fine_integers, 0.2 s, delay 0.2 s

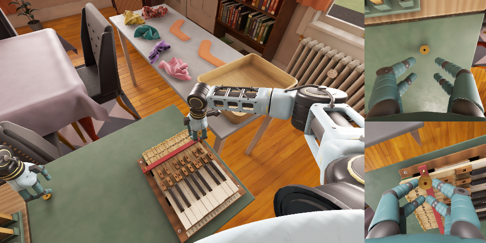R 477 -253 102, 0 0 -100, -99 11 0, 20, tips 19 -18 131, 19 18 131, -19 8 127, -19 -7 127. L 514 336 83, -1 0 -100, 100 5 -1, 36, tips 19 26 131, 19 -26 131, -19 -26 131, -19 26 131. Base. Camera 123 -31 728, 56 -25 -79, -41 -91 0
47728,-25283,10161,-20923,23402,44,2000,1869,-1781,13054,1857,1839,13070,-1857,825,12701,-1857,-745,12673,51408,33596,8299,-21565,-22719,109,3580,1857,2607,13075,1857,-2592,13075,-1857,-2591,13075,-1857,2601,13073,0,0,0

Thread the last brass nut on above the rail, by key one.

47917,-25726,10105,-20915,23434,-1,503,1870,-1012,12823,1857,464,12574,-1857,780,12682,-1857,-754,12698,51524,33646,3969,-20505,-23740,-59,3674,1857,2646,13080,1857,-2657,13061,-1857,-2656,13061,-1857,2664,13059,1,-2,-3
